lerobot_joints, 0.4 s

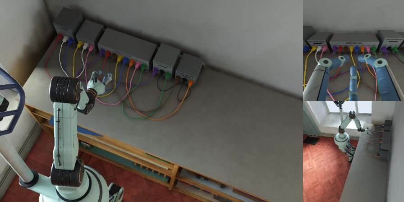R joints -17 28 136 19 -62 115, 536 101 993, 94 0 -34, -17 -86 -47, 27, tips 0 -21 147, 19 11 147, -19 11 146. Torso joints 286. Base. Camera -199 -447 2512, 40 15 -90, 36 -93 0
{"j1.pos": -17.2, "j2.pos": 28.5, "j3.pos": 135.8, "j4.pos": 19.2, "j5.pos": -62.2, "j6.pos": 115.0, "grip.pos": 19, "thumb_x.pos": 0.0, "thumb_y.pos": -21.2, "thumb_z.pos": 146.9, "index_x.pos": 18.5, "index_y.pos": 10.9, "index_z.pos": 147.0, "middle_x.pos": -18.6, "middle_y.pos": 10.8, "middle_z.pos": 146.2, "t1.pos": 285.7, "forward.pos": 0.0, "left.pos": 0.0, "turn_left.pos": 0.0}

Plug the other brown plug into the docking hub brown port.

{"j1.pos": -17.1, "j2.pos": 27.9, "j3.pos": 136.9, "j4.pos": 19.1, "j5.pos": -62.8, "j6.pos": 115.2, "grip.pos": 19, "thumb_x.pos": 0.0, "thumb_y.pos": -21.3, "thumb_z.pos": 147.1, "index_x.pos": 18.8, "index_y.pos": 11.1, "index_z.pos": 147.1, "middle_x.pos": -18.7, "middle_y.pos": 10.9, "middle_z.pos": 146.1, "t1.pos": 285.7, "forward.pos": 0.0, "left.pos": 0.0, "turn_left.pos": 0.0}
